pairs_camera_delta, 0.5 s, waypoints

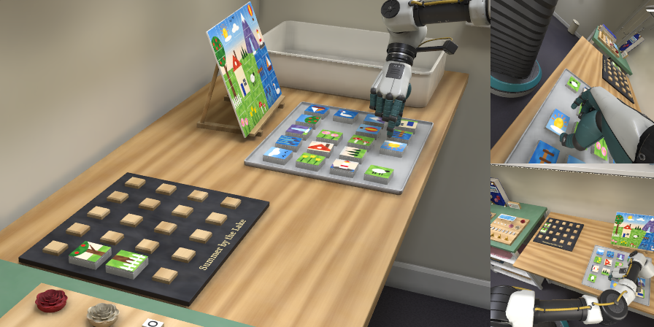R 329 -83 1688, -3 91 41, -39 37 -84, 35, tips 15 12 124, 15 82 125, 6 43 74, -10 40 66, -21 39 59. Base. Camera 686, 3 -91 -42

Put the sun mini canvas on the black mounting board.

position x=+4 y=+41 z=+17 rotation rx=-0.1 ry=+0.0 rz=+0.0 grip=-4 thumb thumb_x=+1 thumb_y=+5 thumb_z=+0 index index_x=+0 index_y=-5 index_z=+0 middle middle_x=+0 middle_y=+0 middle_z=+0 ring ring_x=+0 ring_y=+0 ring_z=+0 little little_x=-1 little_y=+0 little_z=+0 | base forward=+0 left=+0 turn_left=+0.0
